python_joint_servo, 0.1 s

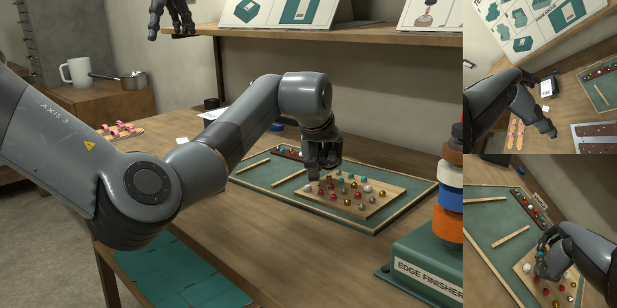R joints 15 44 -3 88 45 -65 -1, 618 -442 34, 0 0 -100, 99 11 0, 1, tips 17 33 107, 25 56 109, 6 44 66, -13 41 59. L joints 103 30 -70 68 -109 82 -120, 619 -94 323, 0 0 -100, -100 0 0, 96, tips 17 13 122, 29 -106 123, 6 -107 125, -18 -107 121. Torso joints 650. Camera -114 -773 392, 75 56 -35, 57 -82 -8
right.servo_j([0.264, 0.772, -0.045, 1.544, 0.794, -1.127, -0.015])
right.gripper.move(0.001)
right.move_thumb(0.017, 0.033, 0.107)
right.move_index(0.025, 0.056, 0.109)
right.move_middle(0.006, 0.044, 0.066)
right.move_ring(-0.013, 0.041, 0.059)
left.servo_j([1.798, 0.531, -1.228, 1.187, -1.900, 1.430, -2.094])
left.gripper.move(0.096)
left.move_thumb(0.017, 0.013, 0.122)
left.move_index(0.029, -0.106, 0.123)
left.move_middle(0.006, -0.107, 0.125)
left.move_ring(-0.018, -0.107, 0.121)
torso.move(0.650)

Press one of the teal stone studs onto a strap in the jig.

right.servo_j([0.220, 0.755, -0.053, 1.671, 0.710, -1.171, 0.104])
right.gripper.move(0.000)
right.move_thumb(0.018, 0.036, 0.106)
right.move_index(0.025, 0.052, 0.107)
right.move_middle(0.006, 0.044, 0.067)
right.move_ring(-0.013, 0.041, 0.060)
left.servo_j([1.798, 0.533, -1.228, 1.190, -1.900, 1.430, -2.093])
